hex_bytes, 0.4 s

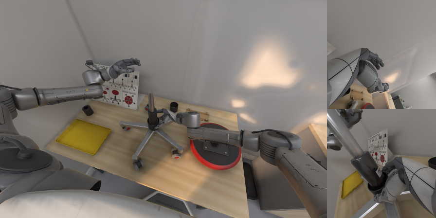R -55 603 425, -83 49 -27, -30 0 95, 66, tips 12 9 134, 26 91 135, 7 92 135, -11 46 60. L -147 323 572, 94 -16 -30, -31 -1 -95, 54, tips 13 -15 134, 26 -86 135, 6 -86 135, -11 -44 72. Base. Head 16 49. Camera 1424, 0 75 66, 100 0 0

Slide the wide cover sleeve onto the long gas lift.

7E28078078008008005987F56D481781288B8098048A18178008008008008008008008008007A9800800800800800800800800800800800800800800800800800
